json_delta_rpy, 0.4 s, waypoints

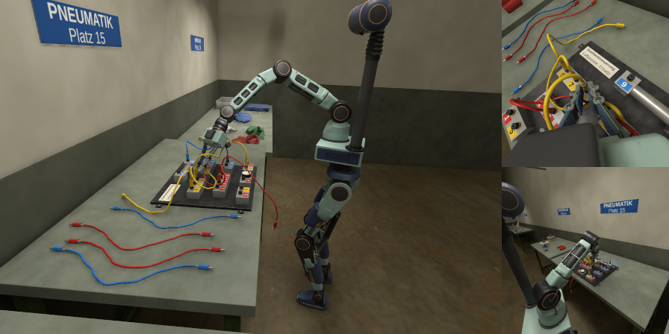R 525 544 977, 13 67 -73, 98 -19 -1, 12. Base. Camera -96 1486 1445, 35 -86 -38, -92 -39 4

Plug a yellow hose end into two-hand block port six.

{"arm": {"position": {"x": -0.7, "y": 0.1, "z": -8.1}, "rotation": {"roll": -0.8, "pitch": 0.2, "yaw": 0.2}, "grip": 0.00}}
